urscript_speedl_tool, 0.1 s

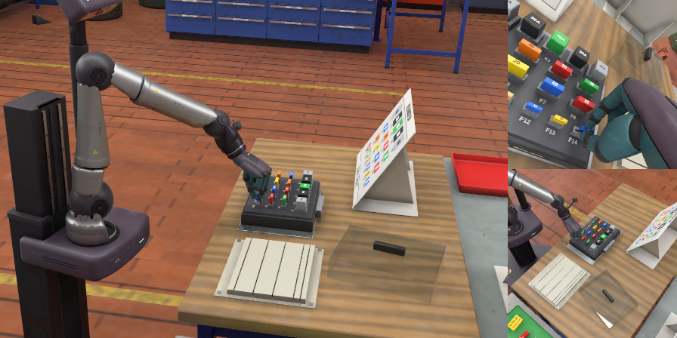R 39 853 1714, 3 100 -1, 96 -3 -27, 0, tips 15 36 123, 17 52 125, 7 45 63, -10 43 56, -22 42 51. Base. Camera 935, 1 41 91, 100 -3 0

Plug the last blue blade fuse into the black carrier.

speedl(in_tool([0.000, 0.000, 0.000, 0.00, 0.00, 0.00]), a=5)
rq_move(255)
set_thumb([0.000, 0.000, 0.000])
set_index([0.000, 0.000, 0.000])
set_middle([0.000, 0.000, 0.000])
set_ring([0.000, 0.000, 0.000])
set_little([0.000, 0.000, 0.000])
set_base([0.000, 0.000, 0.00])
